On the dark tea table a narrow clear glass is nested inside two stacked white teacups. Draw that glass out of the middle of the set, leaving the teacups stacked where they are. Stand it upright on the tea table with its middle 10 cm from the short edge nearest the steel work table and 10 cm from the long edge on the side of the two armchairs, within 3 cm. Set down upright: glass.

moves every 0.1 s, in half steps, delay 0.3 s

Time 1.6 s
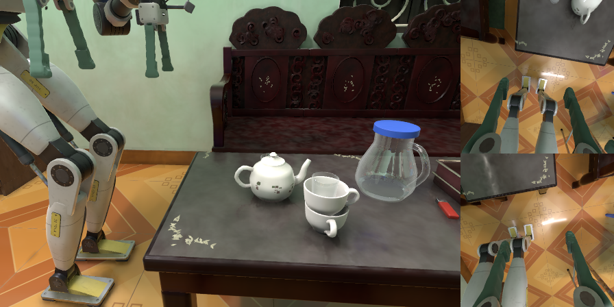C523 R420517387500600500492500400124e339479361 L449526450500600500492500400124e395487516

hold
R498506501 L498506501
R497520500e496516505 L496522501e498518501
R496538501e496534508 L496540501e501538502
R497550500501500502500e496544508 L497550500501500502500e504548502
R502552499e495540506 L502550499e504544502
R502548499e496536505 L502548499e502542503
R503540500499500498500e497536502 L503542500499500498500e504540505
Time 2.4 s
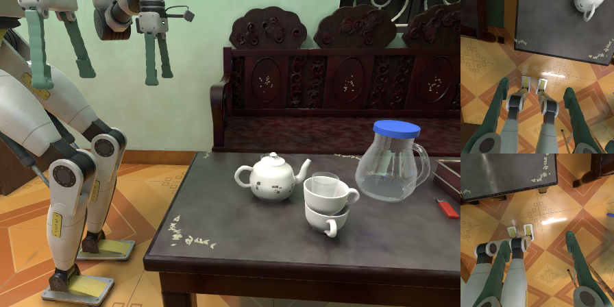C523 R419523388500600500492500400124e338482362 L448532450500600500492500400124e395491516

R503532500e501538502 L503532500e505540504
R503520500e504534502 L503518500e507534500
Re502518503 L504506499
hold
L500500500
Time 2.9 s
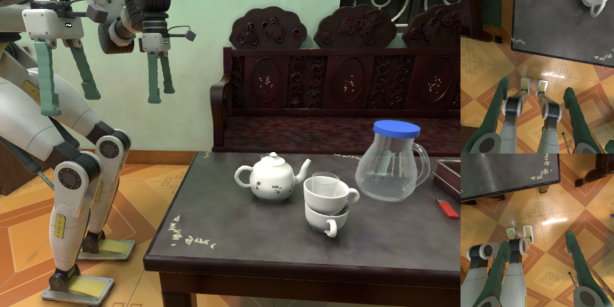C523 R419534387500600500492500400124e337493363 L449543450500600500492500400124e396502517

R500502500
hold
R513502498499500498460
R534506495499500496460
R561510493500500493460
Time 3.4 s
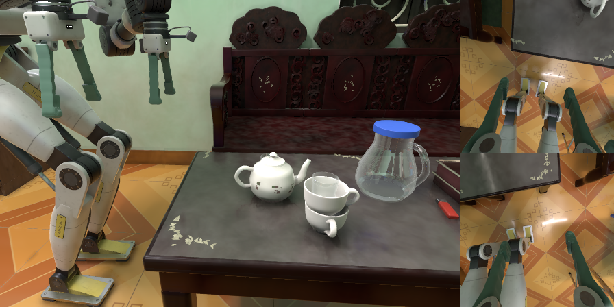C523 R420534387500600500492500400124e338495363 L449543450500600500492500400124e397504517

R585514491500500490500
R599516487499500488465
R607518487499500488500
R611518486498500487500
R610516485498500487500
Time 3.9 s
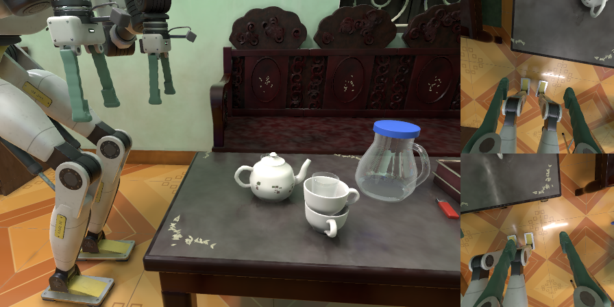C523 R434537386506600500492500400092e347499366 L449543450500600500492500400124e397504517

R608516486498500487500
R609518488499500486500
R609518488499500486500
R608516486499500486500
R610516485498500487500
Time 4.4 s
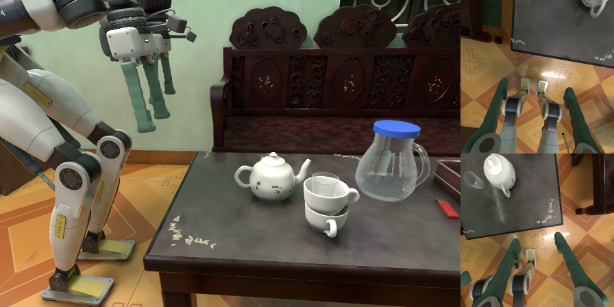C523 R464542382516599498492500400078e367504370 L449543450500600500492500400124e397504517

R610518485498500487500
R611518486499500486500
R609516488499500486500
R608516486498500487500
R608518486497500490500
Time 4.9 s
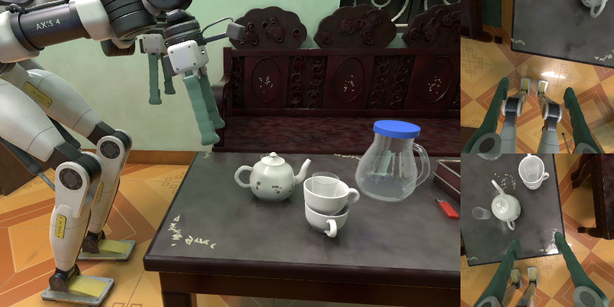C523 R493546378527596498492500400078e387504375 L449543450500600500492500400124e397504517

R608518486
R608516486
R602516488
R594516487
R578512488
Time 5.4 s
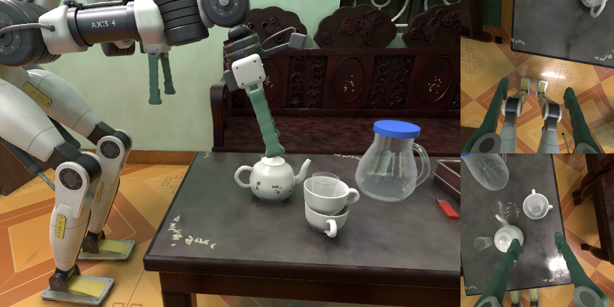C523 R522551375533594497492500400078e409499378 L449543450500600500492500400124e397504517

R560510491
R543508494
R528504497
R516502498
R509502499
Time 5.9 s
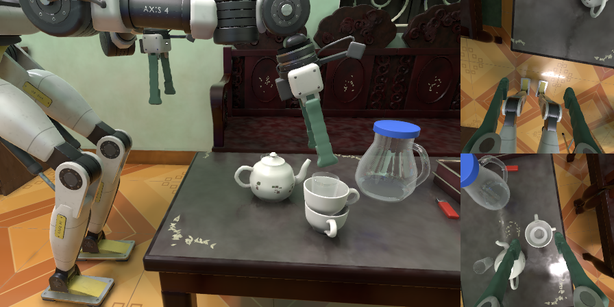C523 R544555372534594497492500400078e432488378 L449543450500600500492500400124e397504517

hold
hold
hold
hold
R499522498
R499544498
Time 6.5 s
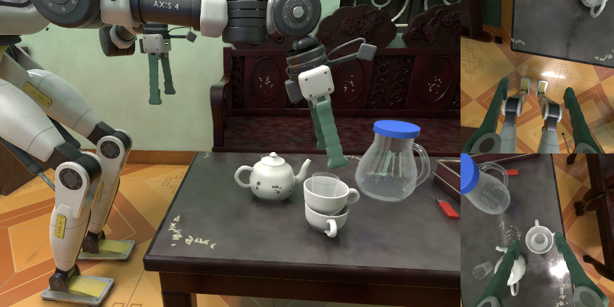C523 R547555372534594497492500400078e436485378 L449543450500600500492500400124e397504517

R499552498
R500546497
R499538496
R499528498
R499514498
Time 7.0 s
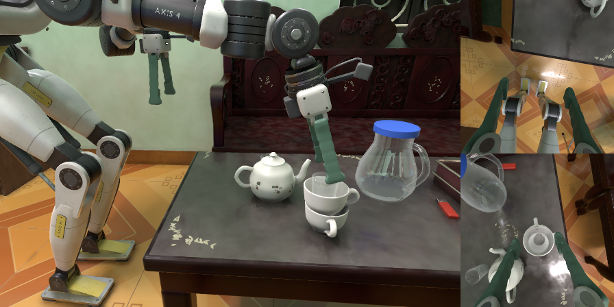C523 R547564371534594497492500400078e437484378 L449543450500600500492500400124e397504517

R500504500
hold
hold
R500500500500500500464
hold
R500500503
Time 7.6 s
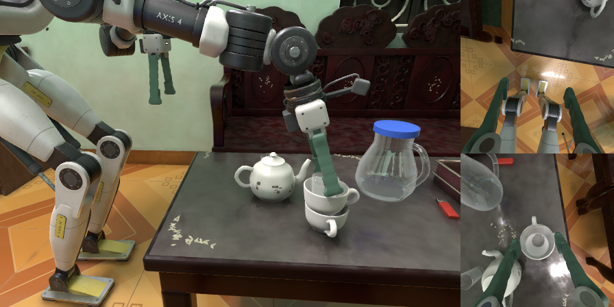C523 R547569371534594497492500400078e439483378 L449543450500600500492500400124e397504517

hold
hold
hold
hold
hold
hold
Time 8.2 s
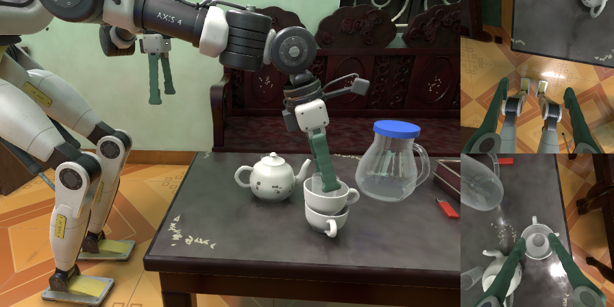C523 R546569371534594497492500400050e439483378 L449543450500600500492500400124e397504517

hold
R500488500
R500472500
R502454499
R499442498
R490428500
R474424502
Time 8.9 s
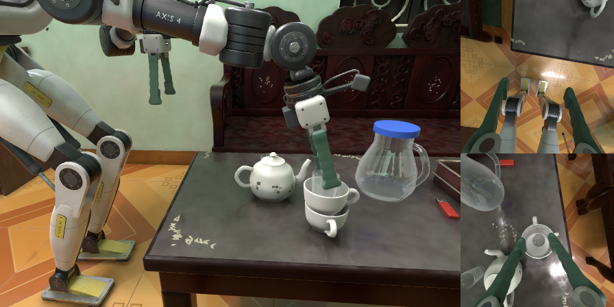C523 R546566371534594497492500400050e438484378 L449543450500600500492500400124e397504517

R444438501
R414464500
R397490498
R394508497
R396526499
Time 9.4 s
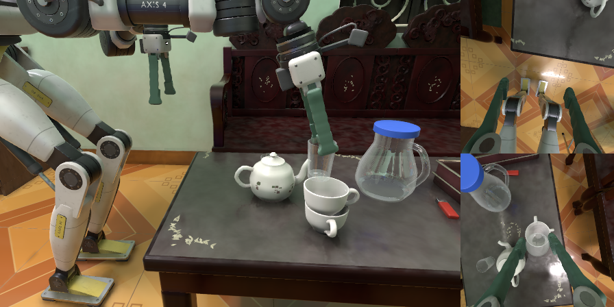C523 R540548371534594497492500400050e429490378 L449543450500600500492500400124e397504517

R397536500
R400544501
R402548501
R404550500
R408552500
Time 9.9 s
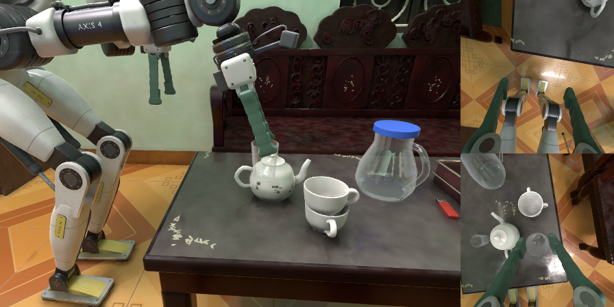C523 R513551371535594497492500400050e402501378 L449543450500600500492500400124e397504517

R424560501
R441566501
R463564500
R481558501
R493546500
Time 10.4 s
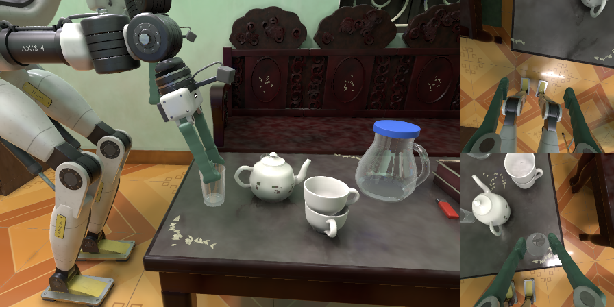C523 R489565371534594497492500400050e378505380 L449543450500600500492500400124e397504517

R497532500
R500516500
hold
hold
hold
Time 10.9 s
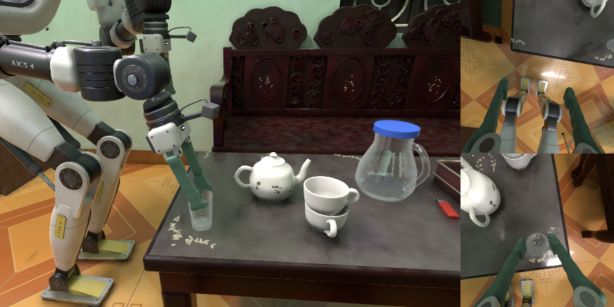C523 R483579371534594497492500400050e373505382 L449543450500600500492500400124e397504517

R500502500
R502506499
R502510499
R500510500
R498510501
R500500500
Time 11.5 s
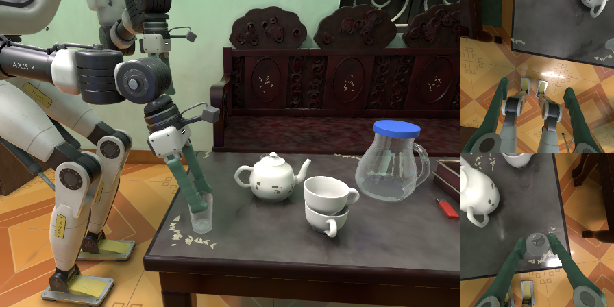C523 R483580371534594497492500400050e374505382 L449543450500600500492500400124e397504517

R498500501
hold
hold
hold
hold
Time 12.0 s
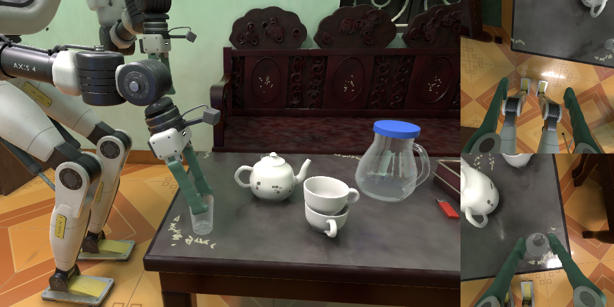C523 R484581371534594497492500400050e374505382 L449543450500600500492500400124e397504517

R500500500500500500532
hold
hold
hold
hold
R499500498
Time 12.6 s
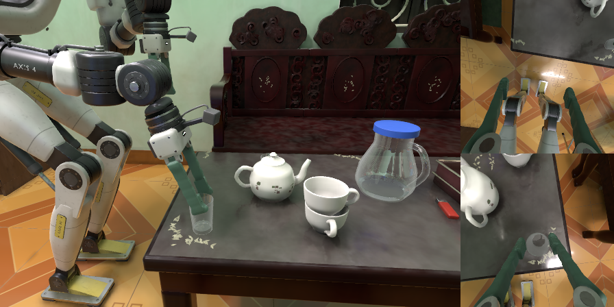C523 R484581371534594497492500400056e374505382 L449543450500600500492500400124e397504517

hold
R500498500
R500494500
R500478500
R498458501
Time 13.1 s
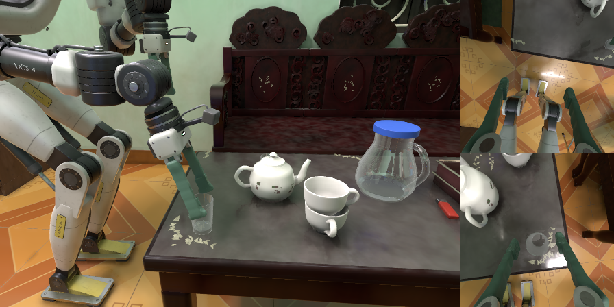C523 R483581371534594497492500400082e374505382 L449543450500600500492500400124e397504517

R500428500
R500408500
R500406500
R500418500
R502450499
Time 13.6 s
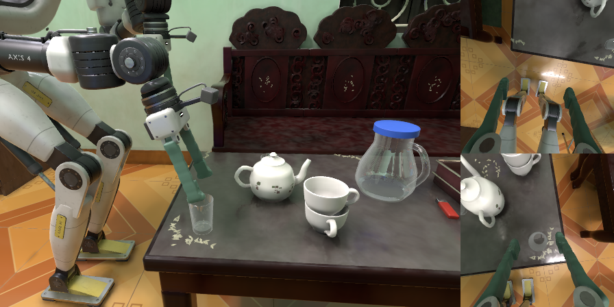C523 R483569371535594497492500400082e372505381 L449543450500600500492500400124e397504517

R503482500
hold
R500500500
hold
hold
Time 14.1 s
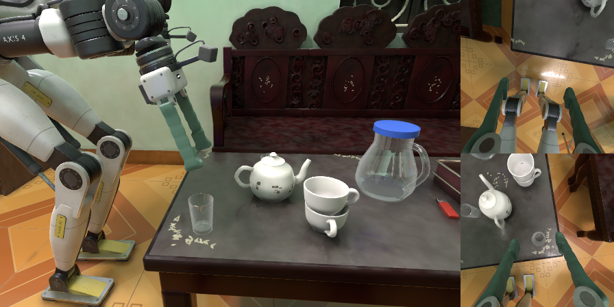C523 R483555371534594497492500400082e373505379 L449543450500600500492500400124e397504517

hold
hold
hold
hold
hold
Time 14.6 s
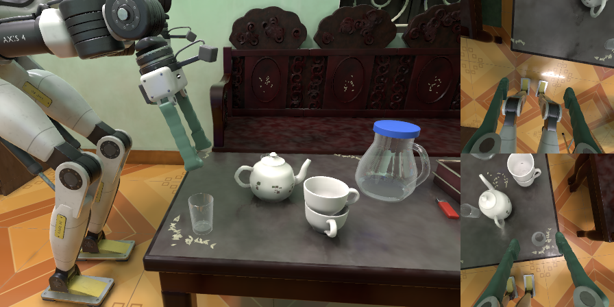C523 R483555371534594497492500400082e373505379 L449543450500600500492500400124e397504517

hold
hold
hold
hold
hold
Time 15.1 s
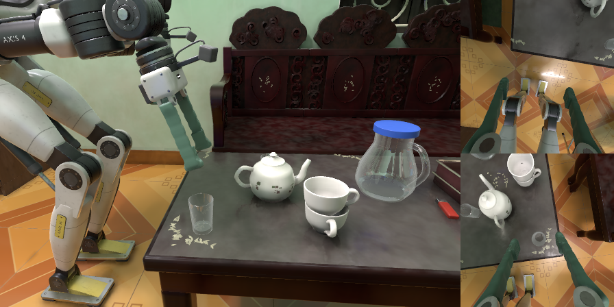C523 R483555371534594497492500400082e373505379 L449543450500600500492500400124e397504517

done
